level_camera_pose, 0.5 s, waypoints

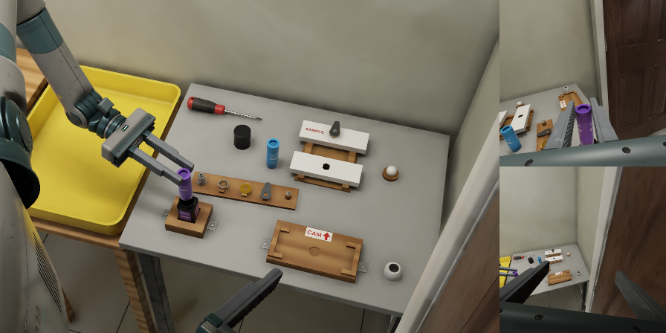R 80 597 257, 48 52 71, 79 9 -60, 128. L -135 1076 801, 83 22 -51, -52 0 -85, 29. Base. Camera 1260, 0 80 61, 100 -1 0
R520649314548552571579509440128 L466769450583522449448500415029 B500500500

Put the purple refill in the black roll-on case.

L466773450584521449449497414026
